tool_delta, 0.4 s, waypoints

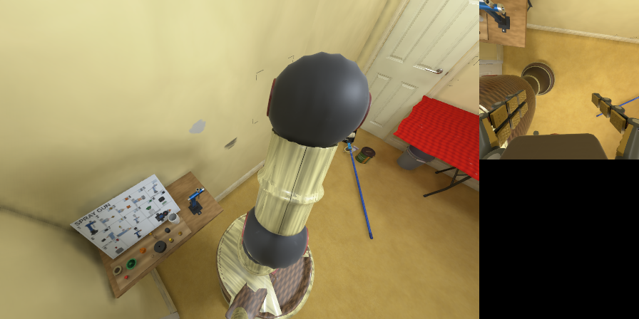R 173 689 471, 0 100 0, 62 0 78, 132. Base. Camera 1094, 0 80 60, 100 0 0

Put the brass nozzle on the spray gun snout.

R499500500 B513532449
